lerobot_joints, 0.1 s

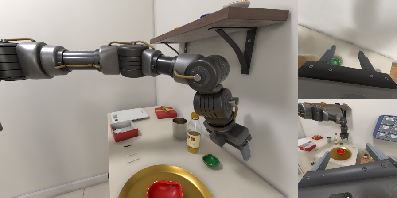R joints 44 35 -46 142 -32 -35 -121, 441 -9 271, 48 87 -7, 84 -43 33, 110. L joints 89 37 -100 53 -69 -25 -22, 706 522 72, 33 43 -84, 80 -60 0, 70. Torso joints 683. Camera 652 75 365, -46 84 -30, 88 47 -5
{"right_j1.pos": 44.4, "right_j2.pos": 35.4, "right_j3.pos": -46.2, "right_j4.pos": 141.9, "right_j5.pos": -32.2, "right_j6.pos": -35.0, "right_j7.pos": -121.5, "right_grip.pos": 100, "left_j1.pos": 88.8, "left_j2.pos": 36.9, "left_j3.pos": -100.1, "left_j4.pos": 53.3, "left_j5.pos": -68.6, "left_j6.pos": -25.2, "left_j7.pos": -22.4, "left_grip.pos": 64, "t1.pos": 683.5}

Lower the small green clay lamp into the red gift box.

{"right_j1.pos": 44.4, "right_j2.pos": 35.5, "right_j3.pos": -46.2, "right_j4.pos": 142.0, "right_j5.pos": -32.2, "right_j6.pos": -35.0, "right_j7.pos": -121.5, "right_grip.pos": 100, "left_j1.pos": 88.6, "left_j2.pos": 36.4, "left_j3.pos": -99.5, "left_j4.pos": 52.7, "left_j5.pos": -70.1, "left_j6.pos": -25.1, "left_j7.pos": -20.3, "left_grip.pos": 64, "t1.pos": 683.5}
